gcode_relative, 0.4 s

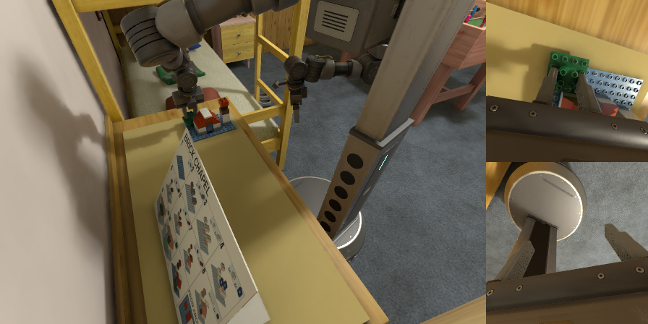R 231 16 21, -11 -14 -98, 67 -74 3, 110. L 464 419 68, 27 -6 -96, -23 -97 0, 30. Base. Camera -339 788 665, 54 -43 -72, -64 -77 -1

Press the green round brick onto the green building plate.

T2 G91 G1 X-0.5 Y0.2 Z-3.8 A0.0 B0.0 C0.0 S0.0
